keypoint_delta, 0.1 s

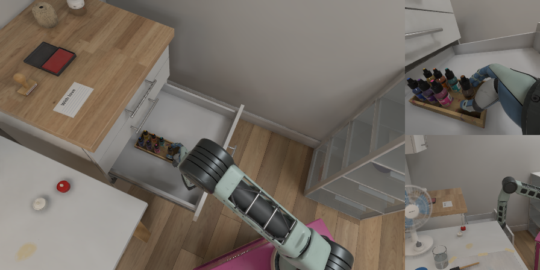R -50 1136 482, -73 59 34, 41 -1 91, 40, tips 13 13 105, 20 66 105, 6 66 106, -8 34 52, -18 33 47. Camera 1631, 8 89 45, 100 -9 0

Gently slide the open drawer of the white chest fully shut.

R504496499498501496502501504t500500500i500501500m500501500r500500503l500500502
